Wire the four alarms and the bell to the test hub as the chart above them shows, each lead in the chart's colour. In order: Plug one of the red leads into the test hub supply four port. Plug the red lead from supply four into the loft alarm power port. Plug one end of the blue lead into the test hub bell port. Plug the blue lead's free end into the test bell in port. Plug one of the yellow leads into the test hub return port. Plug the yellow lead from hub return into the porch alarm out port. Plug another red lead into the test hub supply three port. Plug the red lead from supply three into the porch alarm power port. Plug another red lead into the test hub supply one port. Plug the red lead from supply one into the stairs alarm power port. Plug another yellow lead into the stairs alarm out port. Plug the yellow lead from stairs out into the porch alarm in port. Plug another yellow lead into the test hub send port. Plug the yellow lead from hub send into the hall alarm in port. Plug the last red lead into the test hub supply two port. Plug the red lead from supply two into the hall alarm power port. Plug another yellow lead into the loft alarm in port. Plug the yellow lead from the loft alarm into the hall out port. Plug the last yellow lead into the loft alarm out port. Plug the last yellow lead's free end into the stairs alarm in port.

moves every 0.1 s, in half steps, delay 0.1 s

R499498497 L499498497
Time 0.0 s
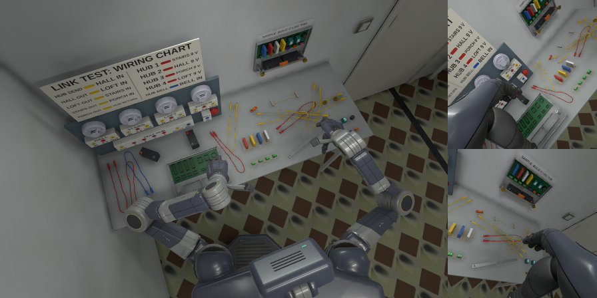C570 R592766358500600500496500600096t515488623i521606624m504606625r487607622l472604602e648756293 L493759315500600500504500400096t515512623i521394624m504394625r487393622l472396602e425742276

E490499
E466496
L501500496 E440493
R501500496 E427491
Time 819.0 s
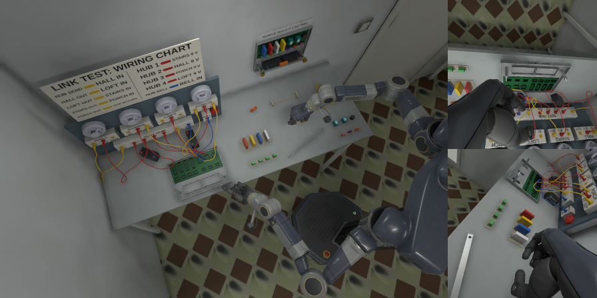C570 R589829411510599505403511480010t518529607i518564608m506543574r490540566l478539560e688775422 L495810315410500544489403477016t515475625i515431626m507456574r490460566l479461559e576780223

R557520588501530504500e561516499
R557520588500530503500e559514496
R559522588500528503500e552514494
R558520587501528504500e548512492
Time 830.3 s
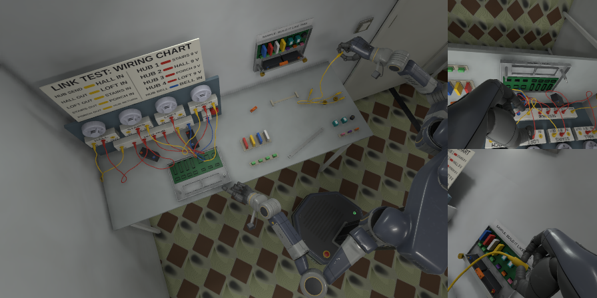C570 R621758458445575536437434541000t519535606i519556608m507545563r490543556l478542551e733774413 L494810315410500544489403477016t515475625i515431626m507456574r490460566l479461559e576780223

R504454489504496505500t501512494
R503454487504496505500
R504456489504498505500
R504456489501498504500
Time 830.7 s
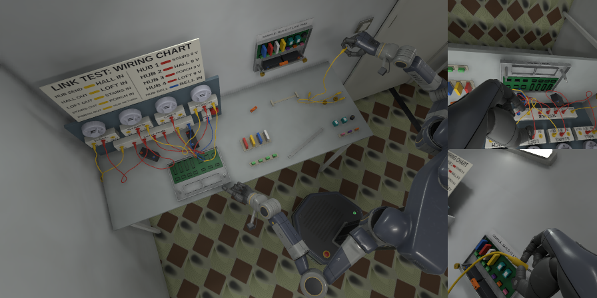C570 R621749456442573536438432539000t519535606i519556608m507545563r490543556l478542551e733771414 L494810315410500544489403477016t515475625i515431626m507456574r490460566l479461559e576780223

R505456491501498504500
R506456492503498503500e501476504
R505458496503498503500e501474504
R504458499504498505500e497480505
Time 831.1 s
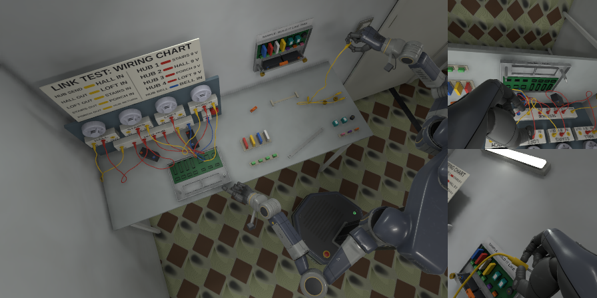C570 R622739455439571536439429536000t519535606i519556608m507545563r490543556l478542551e733765415 L494810315410500544489403477016t515475625i515431626m507456574r490460566l479461559e576780223

R504458499502498506500e494480505
R506458501501498504500
R506458501503498503500
R503458500503498503500
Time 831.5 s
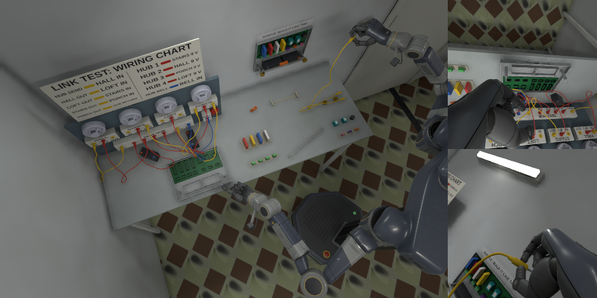C570 R623730455437568536441427534000t519535606i519556608m507545563r490543556l478542551e732761416 L494810315410500544489403477016t515475625i515431626m507456574r490460566l479461559e576780223

R503458500501498504500
R504460499501498504500
R504460499504498505500
R504464499
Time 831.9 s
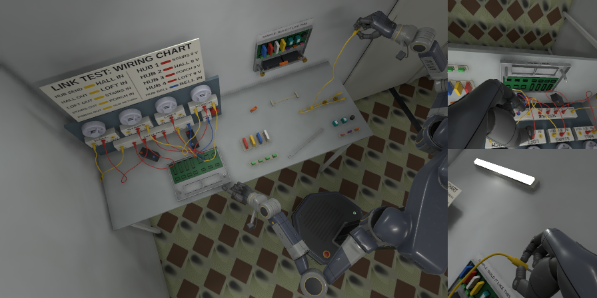C570 R623721456434566536443425533000t519535606i519556608m507545563r490543556l478542551e730757417 L494810315410500544489403477016t515475625i515431626m507456574r490460566l479461559e576780223

R504472499e497482503
R504482499500500503500i503487491e497490503
Re497498503
R502498499
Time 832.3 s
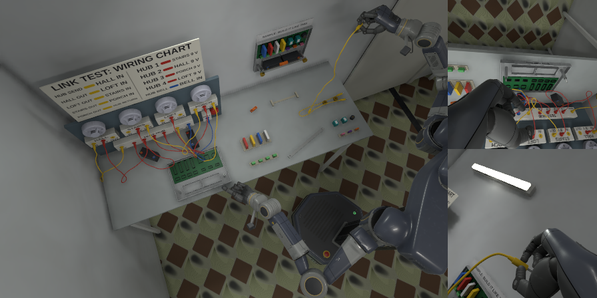C570 R623716456433565537443424532000t519535606i519556608m507545563r490543556l478542551e729755418 L494810315410500544489403477016t515475625i515431626m507456574r490460566l479461559e576779223

hold
hold
hold
hold
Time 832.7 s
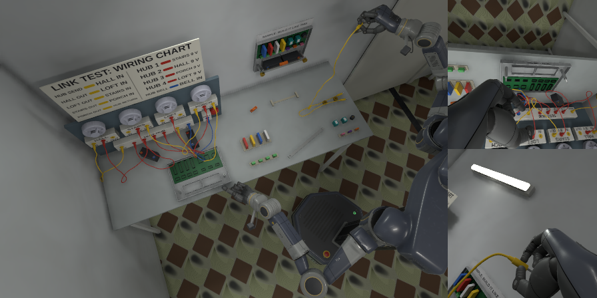C570 R623715456433564537444424532000t519535606i519556608m507545563r490543556l478542551e729755418 L494810315410500544489403477016t515475625i515431626m507456574r490460566l479461559e576779223

hold
hold
hold
hold
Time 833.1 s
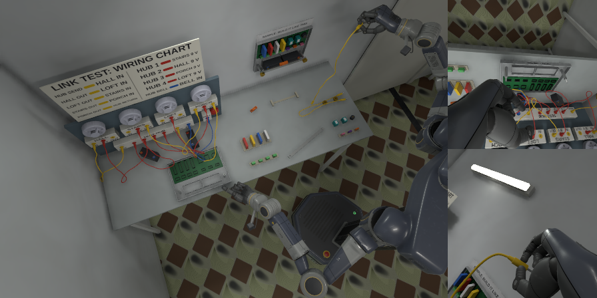C570 R623715456433564537444424532000t519535606i519556608m507545563r490543556l478542551e729755418 L494810315410500544489403477016t515475625i515431626m507456574r490460566l479461559e576779223

hold
hold
hold
hold
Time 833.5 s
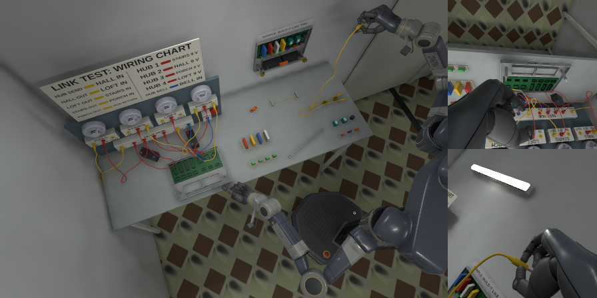C570 R623715456433564537444424532000t519535606i519556608m507545563r490543556l478542551e729755418 L494810315410500544489403477016t515475625i515431626m507456574r490460566l479461559e576779223

Rt500511495
hold
hold
hold
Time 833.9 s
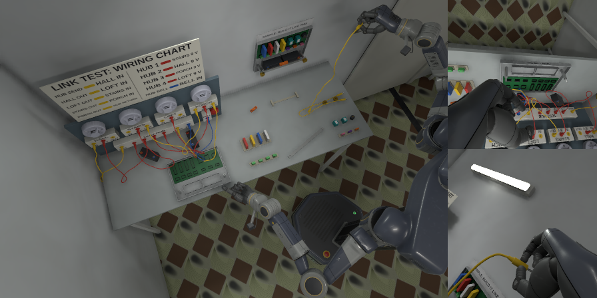C570 R623715456433564537444424532000t518535606i519556608m507545563r490543556l478542551e729755418 L494810315410500544489403477016t515475625i515431626m507456574r490460566l479461559e576779223

hold
hold
hold
hold
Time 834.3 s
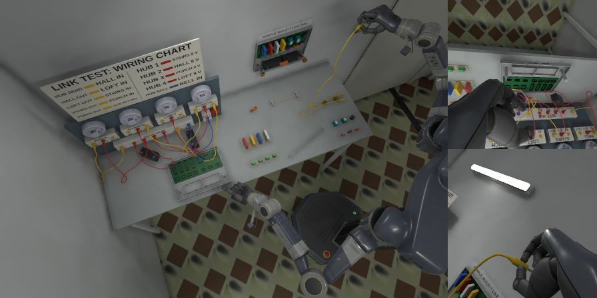C570 R623715456433564537444424532000t518535606i519556608m507545563r490543556l478542551e729755418 L494810315410500544489403477016t515475625i515431626m507456574r490460566l479461559e576779223

hold
hold
hold
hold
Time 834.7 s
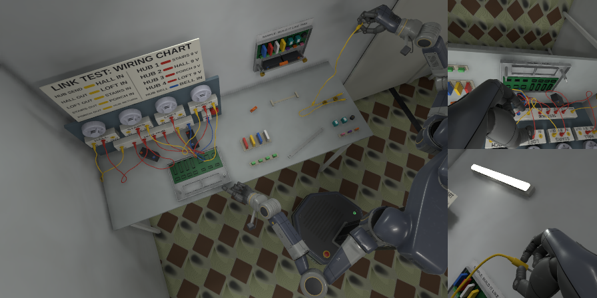C570 R623715456433564537444424532000t518535606i519556608m507545563r490543556l478542551e729755418 L494810315410500544489403477016t515475625i515431626m507456574r490460566l479461559e576779223

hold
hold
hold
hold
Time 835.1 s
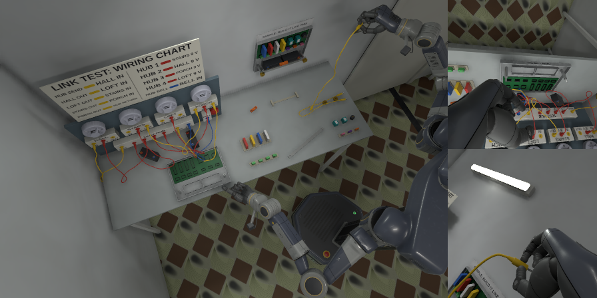C570 R623715456433564537444424532000t518535606i519556608m507545563r490543556l478542551e729755418 L494810315410500544489403477016t515475625i515431626m507456574r490460566l479461559e576779223

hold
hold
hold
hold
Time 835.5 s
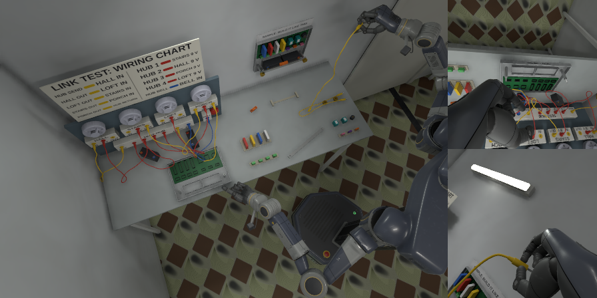C570 R623715456433564537444424532000t518535606i519556608m507545563r490543556l478542551e729755418 L494810315410500544489403477016t515475625i515431626m507456574r490460566l479461559e576779223

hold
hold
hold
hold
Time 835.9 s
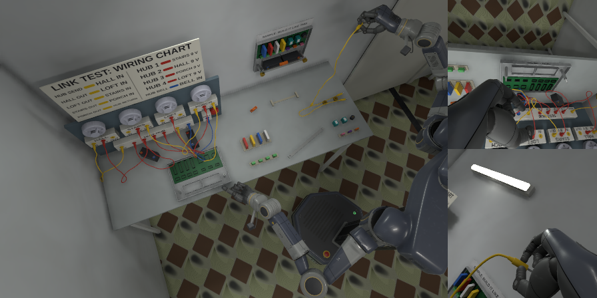C570 R623715456433564537444424532000t518535606i519556608m507545563r490543556l478542551e729755418 L494810315410500544489403477016t515475625i515431626m507456574r490460566l479461559e576779223

R502500493502500499500
R504506489500498497500
R505512481499498496500i503487490
R507516474498498494500
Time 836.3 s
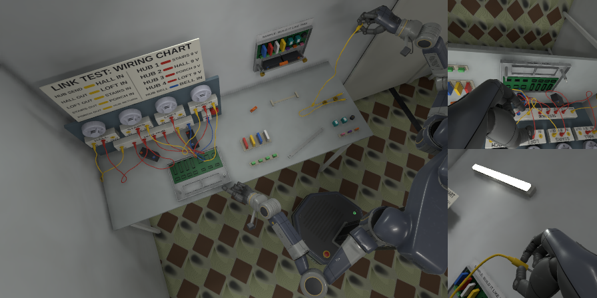C570 R623717454433565536442424531000t518535606i519556608m507545563r490543556l478542551e730755417 L494810315410500544489403477016t515475625i515431626m507456574r490460566l479461559e576779223

R507520471496498493500
R507522471496496493500e513500494
R505522475495496494500e511500494
R505522481496498495500
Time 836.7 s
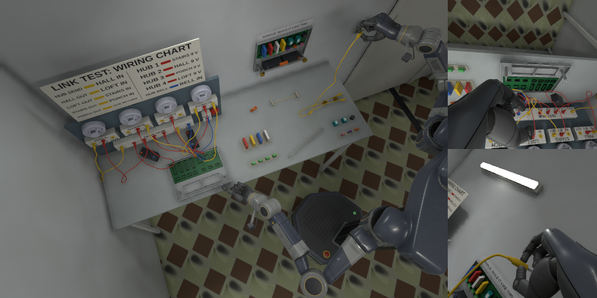C570 R624722448436570533438428532000t518535606i519556608m507545563r490543556l478542551e733756416 L494811315410500544489403477016t515475625i515431626m507456574r490460566l479461559e576780223

R504522489499500496500
R503524495499500496500
R502524496
R502524496499500498500
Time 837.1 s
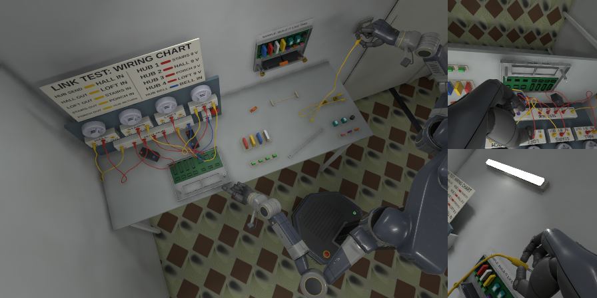C570 R625726447438572532436430532000t518535606i519556608m507545563r490543556l478542551e734757415 L494810315410500544489403477016t515475625i515431626m507456574r490460566l479461559e576780223

R503522497497500497500
R503524497
R503524497499500498500e506506495
R503520497499500498500e505506496
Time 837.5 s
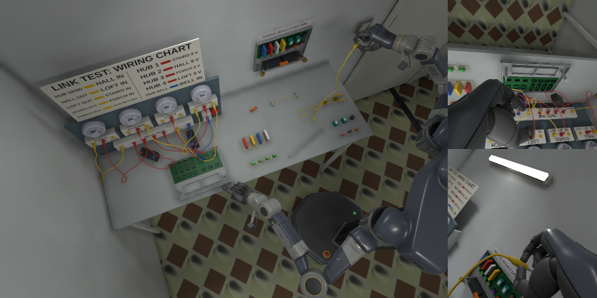C570 R625732446439573531435432533000t518535606i519556608m507545563r490543556l478542551e734761415 L494810315410500544489403477016t515475625i515431626m507456574r490460566l479461559e576780223

R503514497e503506497
R500510497500500497500e498504501
R502504499e498500501
hold
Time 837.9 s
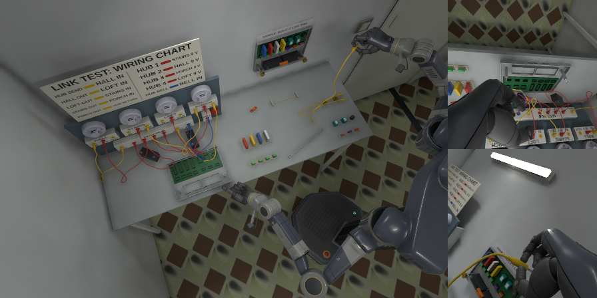C570 R625736446441574531434433534000t518535606i519556608m507545563r490543556l478542551e736762414 L495810315410500544489403477016t515475625i515431626m507456574r490460566l479461559e576780223

hold
hold
hold
hold
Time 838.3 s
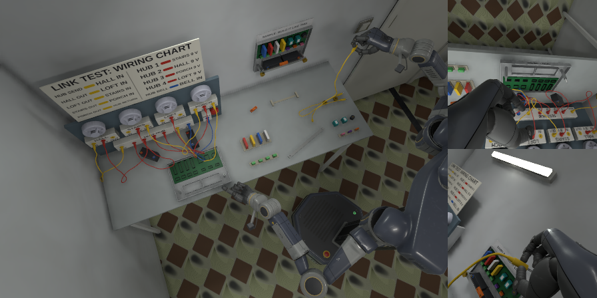C570 R625736446441575531433433534000t518535606i519556608m507545563r490543556l478542551e736762414 L494810315410500544489403477016t515475625i515431626m507456574r490460566l479461559e576780223

hold
hold
hold
hold
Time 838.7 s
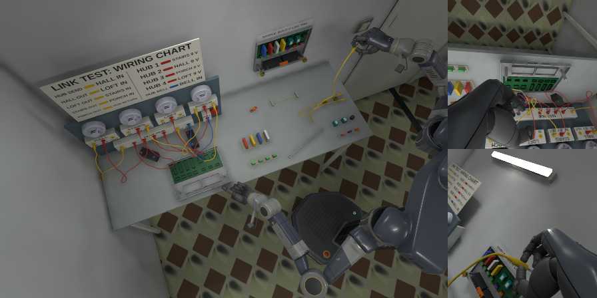C570 R625736446441575531433433534000t518535606i519556608m507545563r490543556l478542551e736762414 L494810315410500544489403477016t515475625i515431626m507456574r490460566l479461559e576780223

L511492507500502500500
L522482518500506500500
L538468536500512500500
L549456550500518500500
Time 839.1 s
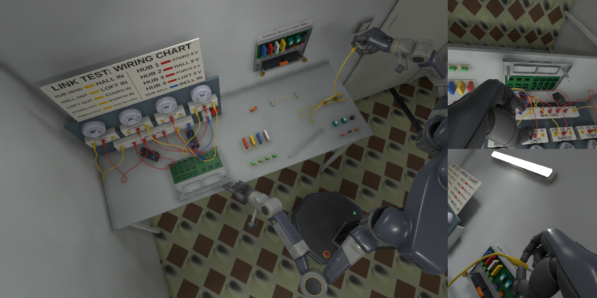C570 R625736446441575531433433534000t518535606i519556608m507545563r490543556l478542551e736762414 L497809317411500546488403477016t515475625i515431626m507456574r490460566l479461559e575779223

L558450558500522500500
L561448561500522500500
L562448563500522500500
R500500497 L561448561500522500500
